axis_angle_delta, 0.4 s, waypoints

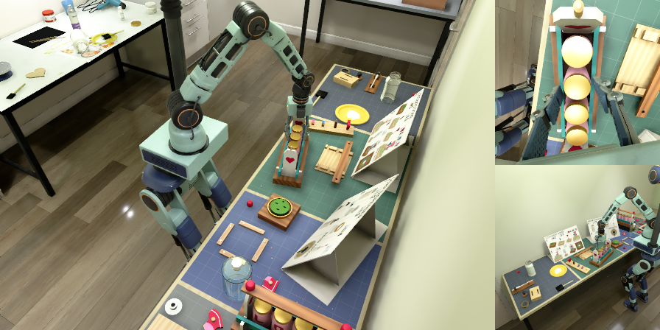R 309 379 134, 1 -1 -100, 86 51 0, 58. Base. Camera 702 -795 1141, -34 63 -70, 88 48 1

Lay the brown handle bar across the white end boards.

position: 3.8 1.9 3.3; rotation: 0.04 -0.04 -1.00 4.6; gripper: 4.6
base: 0.0 0.0 0.0
